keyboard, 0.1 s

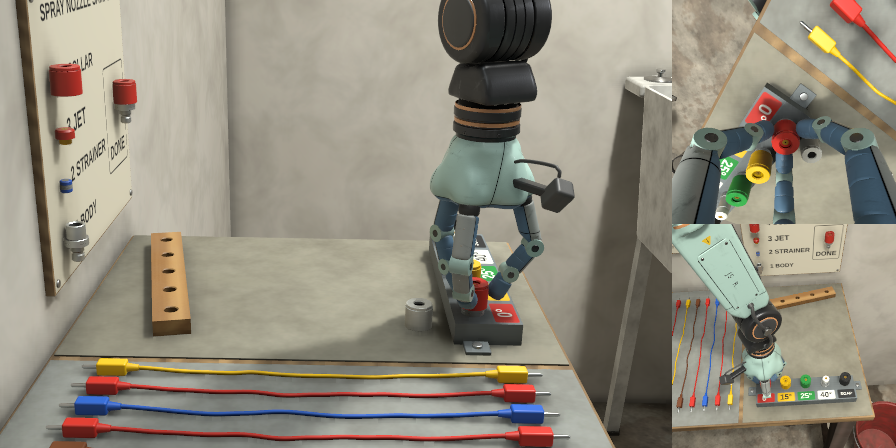R 139 325 758, 1 100 0, -100 1 -8, 26, tips 0 -20 145, 19 11 145, -17 10 145. Camera 373, 1 33 94, 100 -2 0

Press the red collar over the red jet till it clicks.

> z4 thumb 0 -3 0 middle -1 1 0
